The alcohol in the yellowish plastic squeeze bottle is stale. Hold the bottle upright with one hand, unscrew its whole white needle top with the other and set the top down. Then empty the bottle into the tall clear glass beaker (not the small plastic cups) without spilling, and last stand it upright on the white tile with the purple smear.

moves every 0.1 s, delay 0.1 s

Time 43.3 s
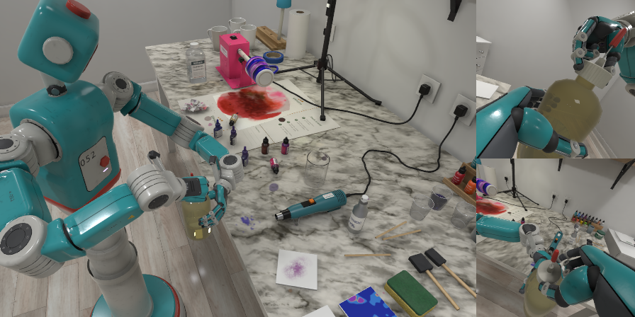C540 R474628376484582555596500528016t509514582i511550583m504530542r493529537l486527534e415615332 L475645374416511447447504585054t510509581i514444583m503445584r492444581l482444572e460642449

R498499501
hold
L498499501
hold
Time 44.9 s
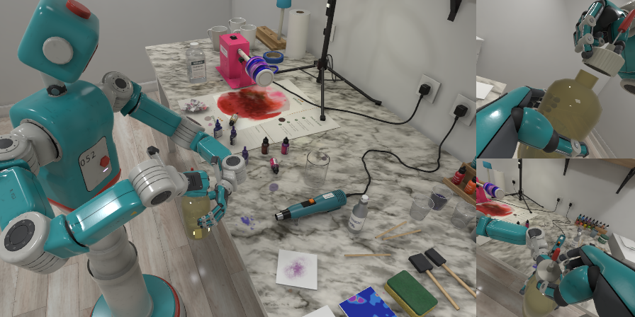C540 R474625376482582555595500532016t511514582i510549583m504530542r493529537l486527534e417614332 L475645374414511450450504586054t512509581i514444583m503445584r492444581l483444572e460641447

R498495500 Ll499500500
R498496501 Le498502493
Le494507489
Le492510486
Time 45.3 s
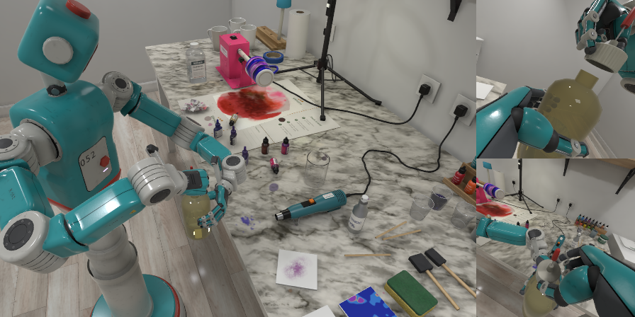C540 R474624376482582555595500532016t510514582i511549583m504530542r493528537l486527534e417613332 L475645374414511450450504586054t511508581i514444583m503445584r492444581l482444572e460642447

Le491511486
R499499500 Le491510484
R499498500500501500500 L500499503500499499500
R498495501500503500500 L504499508501496499500e496504499
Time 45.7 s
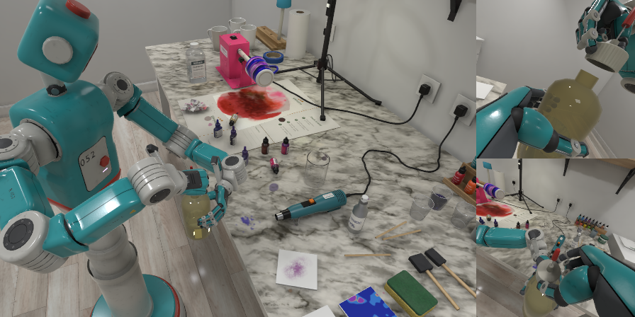C540 R474624376482582555595500532016t510514582i511549583m504530542r493528537l486527534e417613332 L475645374414511450450504586054t511508581i514444583m503445584r492444581l482444572e456647442

R497494501500504500500 L510499516502490498500e497504511
R497496501500505500500 L516498525503484497500
R497498501500506500500e496494497 L521498531503480496500
R497498501499506500500 L524498534503478496500
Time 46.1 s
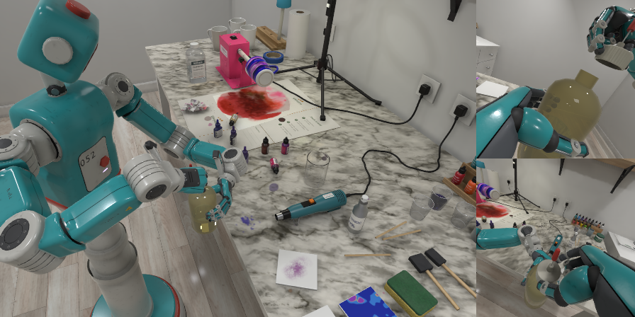C540 R474622376485582556596500527016t510514582i511549583m504530542r493528537l486527534e416612331 L480645380422515439439503579054t511508581i514444583m503445584r492444581l482444572e453649447

R497498500499506500500 L524498535504477496500
R497498499500506500500 L524499535504476496500t497480502m500518496r500507500l500501500
R496499499500506500500 L524499534504476496500
R496499500500507500500 L524499533504477496500
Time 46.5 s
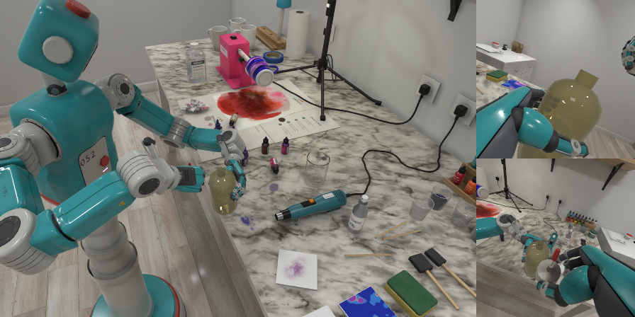C540 R473621376490582556598500518016t510514582i511549583m504530542r493528537l486527534e413610330 L491645394448523418416504554054t511508581i514444583m503445584r492444581l482444572e450650460

R499499504500508500500 L524498533504477496500
R503501510500509499500 L523496532504477496500
R508505518500512500500 L522494531504477496500
R514509527499516500500 L521489529504477496500
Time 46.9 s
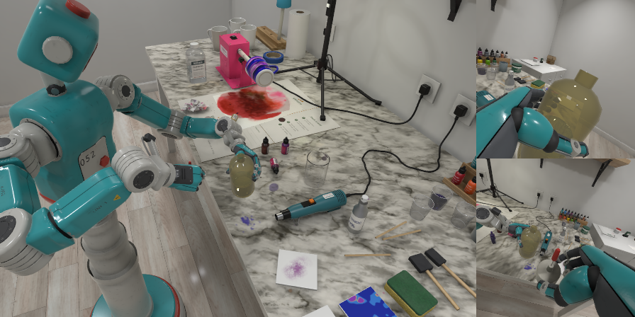C540 R474622377497582557600500506016t510514582i511549583m504530542r493529537l486527534e413609330 L503644408480531407403507523054t511508581i514444583m503445585r492444581l482444572e446648469

R518511534499518500500 L520485527505476496500
R519511538500519499500 L519482526504476495500
R519511538500520499500 L518480526504477495500
R519512537500520499500 L518480525504477496500
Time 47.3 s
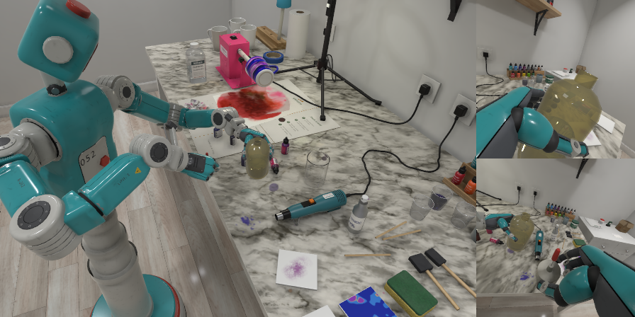C540 R482626391510583555598500482016t510514582i511549583m504530542r493529537l486527534e423609337 L513639420515537408401513489054t511508581i514444583m503445585r492444581l482444572e445646474

R519513536500518499500 L518480525504476496500
R517515534500515500500 L518480524504476496500
R515518530500510500500 L518480524504476496500
R513522526500505500500 L519480524504476495500
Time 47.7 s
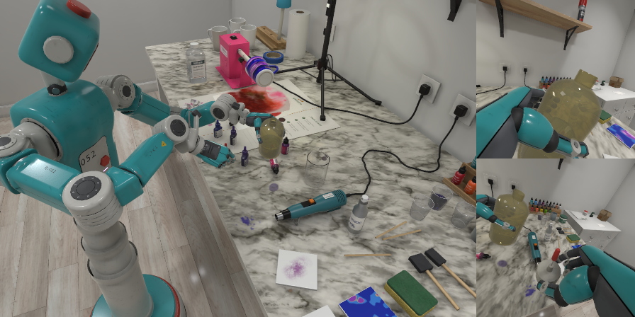C540 R491632406525583550590499457016t510514582i511549583m504530542r493529537l486527534e435611353 L523631431547540421412520458054t511509581i514444583m503445585r492444581l482444572e447648470

R512524524 L519481523505476495500
R511525522t504528488i504470487 L519481523505477496500
R509522518 L519480524504477496500
R505515513e502504518 L519480524504476496500
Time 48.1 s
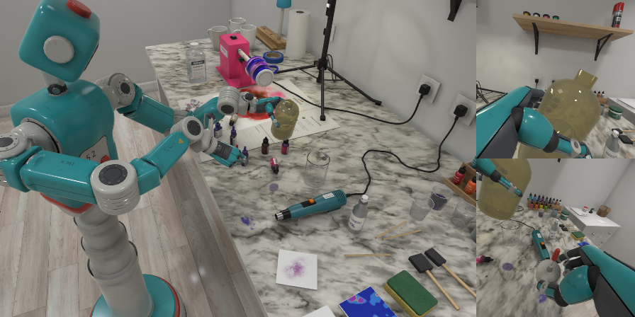C540 R498644418527583549588499453016t511514582i510549583m504530542r493529537l486527534e439617368 L533622443576540448436529429054t511509581i514444583m503445585r492444581l482444572e454646460

R502509508 L518481523505477496500
L518482521507479496500
L517485520509484498500
L515490518512490501500
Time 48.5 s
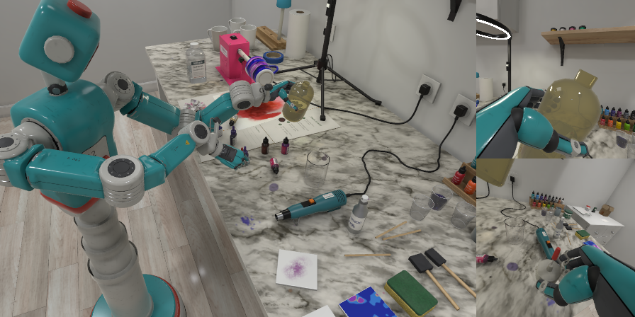C540 R500647421527583549588499453016t512514582i510549583m504530542r493528537l486527534e439617371 L542616453589538475460537416054t511509581i514444583m503445585r492444581l482444572e460641454

L512494517515495504500
L511497516517498506500
L511498515518499507500
Rt501529488 L511498514517500507500
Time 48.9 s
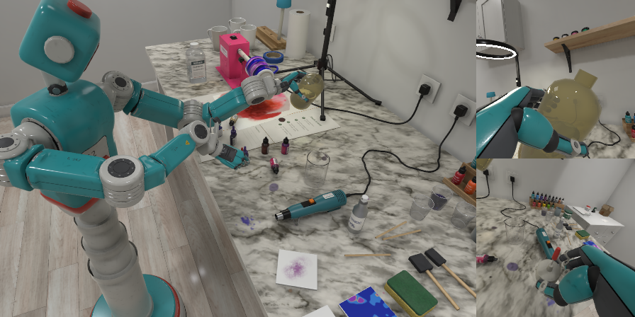C540 R499647421527583549588499453016t512514582i510549583m504530542r493529537l486527534e439617371 L548613461589546492466552422054t512509581i514444583m503445585r492444581l482444572e464634455

L508497512515500506500
L505498508511500504500
L501498505506500502500
L498498502503500501500
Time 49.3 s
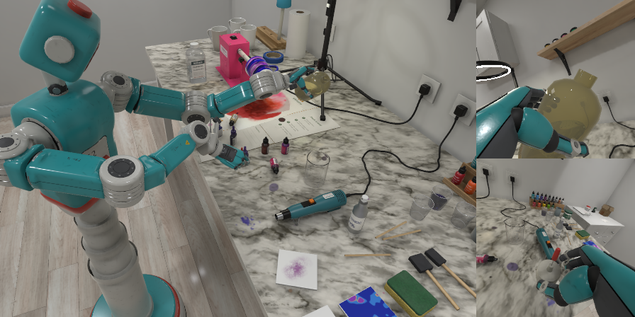C540 R500647421527583549588499453016t511514582i510549583m504530542r493529537l486527534e439617371 L553613466584554503461565434054t512509581i514444583m503445585r492444581l482444572e467628457

L497498500
hold
hold
hold
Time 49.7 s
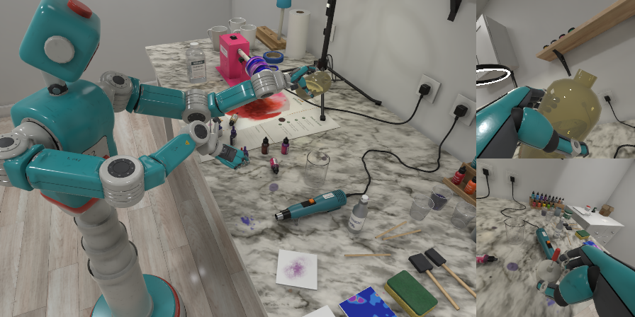C540 R499647421527583549588499453016t511514582i510549583m504530542r493528537l486527534e439617371 L554613467584554504461566436054t512509581i514444583m503445585r492444581l482444572e467627457

hold
R497499499 L496498498
L495498498
hold
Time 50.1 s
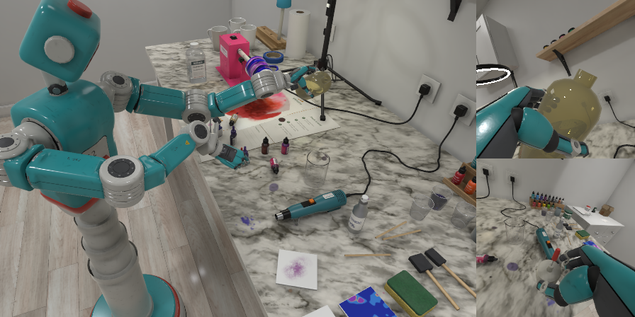C540 R499647421527583549588499453016t511514582i510549583m504530542r493529537l486527534e439617371 L554613467584554504461566436054t512509581i514444583m503445585r492444581l482444572e467627457

hold
R498499499 Lt496480502m501518495r501506499l500501500
hold
R498502499e499509502 L497501499
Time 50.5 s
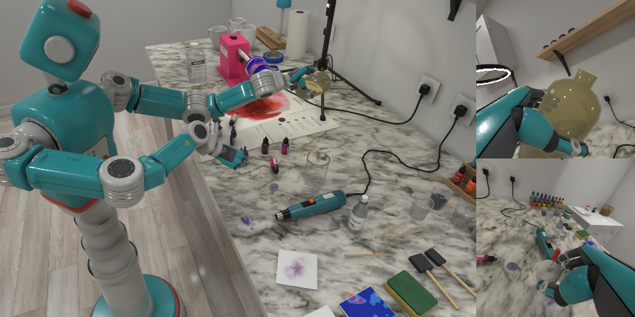C540 R499647421527583549588499453016t511514582i510549583m504530542r493529537l486527534e439617371 L553613467584554504461566436054t512509581i514444583m503445585r492444581l482444572e467628457

R498508499e498522504 L497507499e502507496
R498514499e498532505 L497514499e503515493
R498520499e498536505 L498519499e503521492
R498525500e498539506 L498524499e503524493
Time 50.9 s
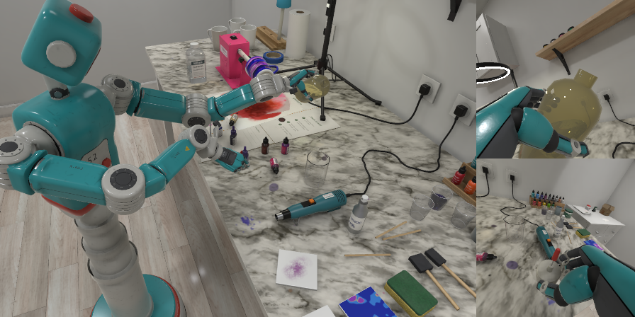C540 R499651421527583549588499453016t511514582i510549583m504530542r493529537l486527534e439625371 L553617466584554504461566436054t512509581i514444583m504445585r492444581l482444572e467631456

R498526500e498538506 L497525499e502525494
R498524499e498535506 L497524500e502524494
R497521499e499531505 L497521500e502522495
R497519499e500527504 L497518499e503520496
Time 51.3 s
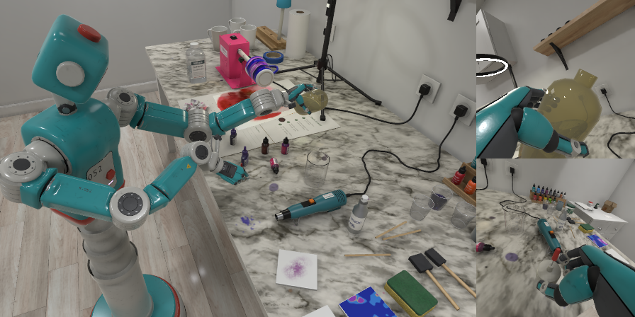C540 R500662421527583549588499453016t511514582i510549583m504530542r493529537l486527534e437641373 L554628466584554504461566436054t512509581i514444583m504445585r492444581l482444572e467643454

R498519500e500526505 L497517499e503520496
R498519500e500527505 L497518500e503521496
R498520499e500528505 L497519500e503522496
R498519499t502528488e500528505 L497519500e503522496
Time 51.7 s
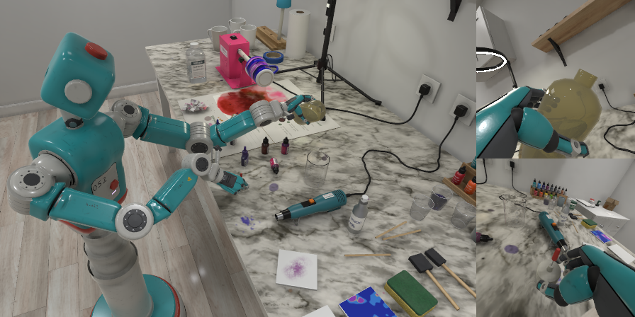C540 R499670421527583549588499453016t511514582i510549583m504530542r493529537l486527534e437654374 L554637466584554504461566436054t512509581i514444583m504445585r492444581l482444572e468653453

R498520499e500528506 L497519499e503522495
R498519500e500527506 L497519500e503521495
R498519500e499527507 L497518500e503520495
R498519499e498527508 L497518500t496479502r501507499l501501500e503520495
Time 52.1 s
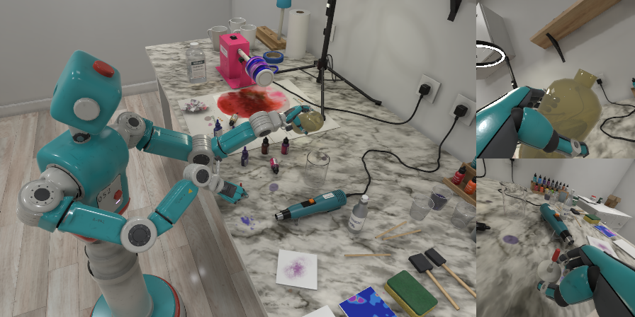C540 R499679421527583549588499453016t510514582i510549583m504530542r493529537l486527534e437666376 L553646466584554504461566436054t512509581i514444583m504445585r492444581l482444572e468663451

R498516499e499526509 L497515499e504519494
R498510500e500523509 L497509500e505516494
Re499514509 Le504507495
hold
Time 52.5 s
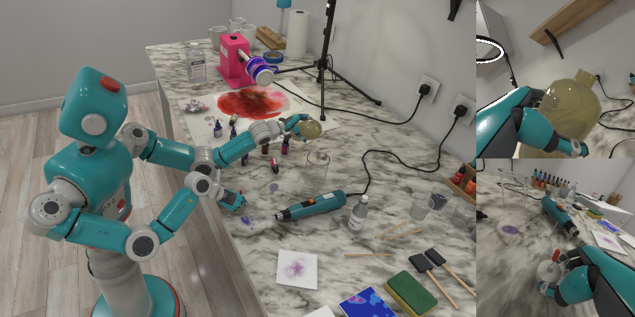C540 R499686421527583549588499453016t509514582i510549583m504530542r493529537l486527534e436678379 L553652466584554504460566436054t512509581i514444583m504445585r493444581l483445572e470672449

hold
hold
hold
R499501499
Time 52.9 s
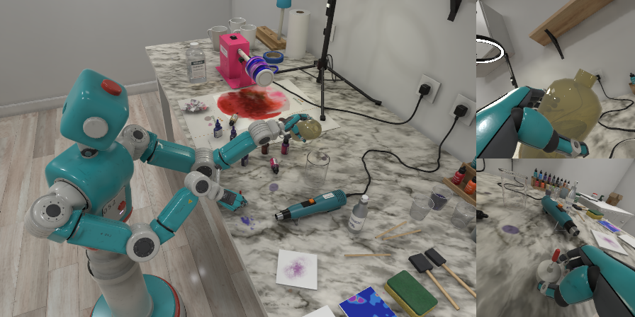C540 R499686421527583549588499453016t509514582i510549583m504530542r493529537l486527534e435679380 L553652467584554504461566436054t512509581i514444583m504445585r493444581l483445572e470673449

R499503499
R498504499e501499497
R498505500e502498495
R498505499e502498496
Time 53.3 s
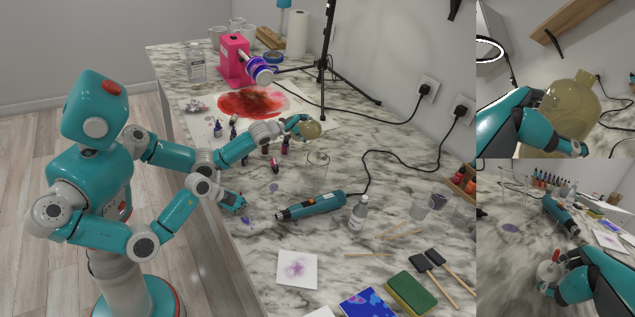C540 R499687421527583549588499453016t509514582i510549583m504530542r493529537l486527534e435679380 L553652467584554504461566436054t512509581i514444583m504445585r493444581l483445572e470673449

R498504499e501498497
R498504500e501498497
R499505500e502498497
R499505499e502498496
